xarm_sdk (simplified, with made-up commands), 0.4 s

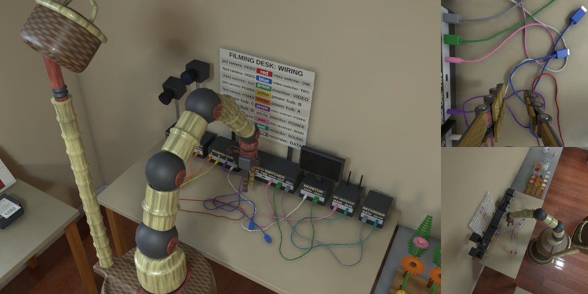R 609 -3 976, 0 0 -100, -99 -14 0, 32. Base. Camera -595 -626 2271, 66 41 -63, 52 -85 -1
arm.set_servo_cartesian([609.3, -2.8, 976.3, -179.9, 0.0, -82.1])
arm.set_gripper_position(206)
base.move(0.0, 0.0, 0.0)

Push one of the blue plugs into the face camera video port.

arm.set_servo_cartesian([572.5, -33.2, 984.3, -179.9, -0.4, -112.3])
base.move(-0.1, 0.0, 0.0)
